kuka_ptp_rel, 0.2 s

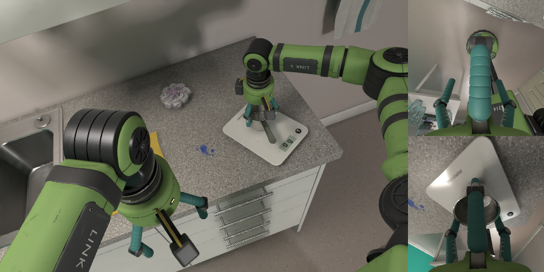R joints 50 79 -54 85 -96 86 -156, 420 -515 57, 0 0 -100, -34 -94 0, 77. L joints 127 1 -100 80 -52 88 -105, 407 -75 307, 0 0 -100, 0 -100 0, 102. Torso joints 800. Camera 223 4 748, 38 -46 -81, -88 -45 -16

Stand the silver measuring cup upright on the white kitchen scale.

R: PTP_REL {A1 -0.04, A2 -0.11, A3 -0.06, A4 -0.14, A5 -0.05, A6 -0.10, A7 -0.06}
R: GRIP(70.9)
L: PTP_REL {A1 -0.01, A2 -0.02, A3 -0.01, A4 -0.05, A5 0.00, A6 0.01, A7 -0.01}
